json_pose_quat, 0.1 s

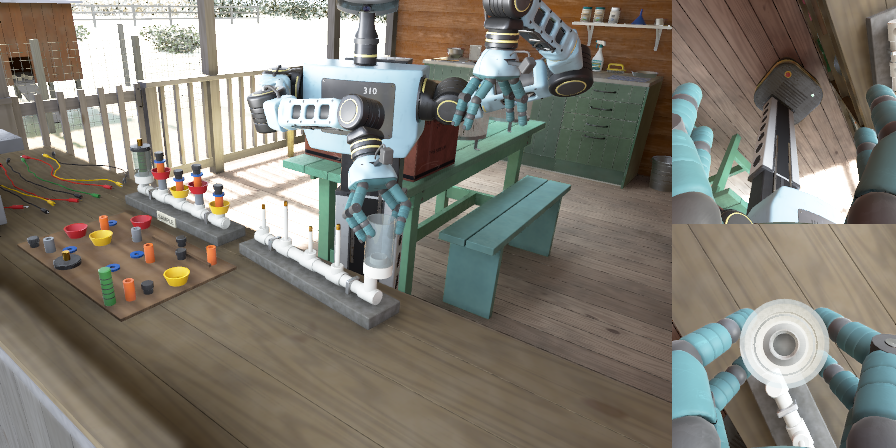R 599 187 1092, 48 33 -81, 60 -80 2, 36, tips 19 -26 130, 19 26 131, -19 28 131, -19 -27 131. L 349 341 1254, 0 0 -100, 64 -77 0, 112, tips 19 66 131, 19 -66 131, -19 -66 131, -19 66 131. Base. Camera 1413 355 1465, -88 -27 -40, -31 95 3
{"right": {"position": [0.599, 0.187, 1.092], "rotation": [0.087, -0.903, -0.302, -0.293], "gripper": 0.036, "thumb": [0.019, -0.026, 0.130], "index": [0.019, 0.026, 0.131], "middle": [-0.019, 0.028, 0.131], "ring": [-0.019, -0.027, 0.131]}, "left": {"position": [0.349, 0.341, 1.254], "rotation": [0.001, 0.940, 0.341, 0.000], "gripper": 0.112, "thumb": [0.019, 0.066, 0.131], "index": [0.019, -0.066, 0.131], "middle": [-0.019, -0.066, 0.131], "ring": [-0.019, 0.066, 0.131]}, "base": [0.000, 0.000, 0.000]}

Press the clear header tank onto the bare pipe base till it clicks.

{"right": {"position": [0.596, 0.186, 1.092], "rotation": [0.086, -0.903, -0.301, -0.293], "gripper": 0.021, "thumb": [0.017, -0.003, 0.123], "index": [0.021, -0.010, 0.113], "middle": [-0.017, -0.012, 0.111], "ring": [-0.017, 0.011, 0.113]}}
